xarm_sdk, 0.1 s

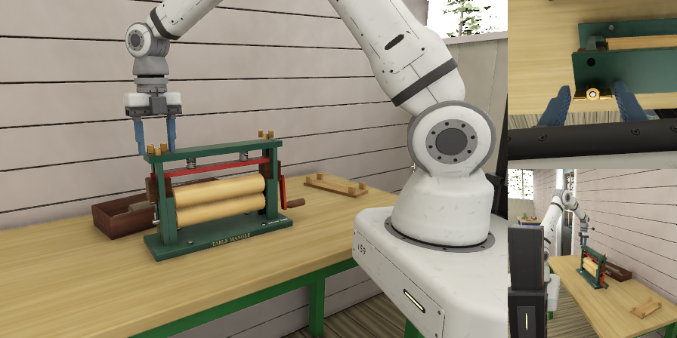R 541 -298 253, 0 0 -100, -92 -39 0, 56. Base. Camera 449 494 390, -15 -96 -24, -99 16 -2
arm.set_servo_cartesian([540.6, -298.4, 252.6, -179.7, 0.0, -67.3])
arm.set_gripper_position(432)
base.move(0.0, 0.0, 0.0)

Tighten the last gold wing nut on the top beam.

arm.set_servo_cartesian([540.5, -298.3, 252.9, -179.7, 0.0, -67.4])
arm.set_gripper_position(262)
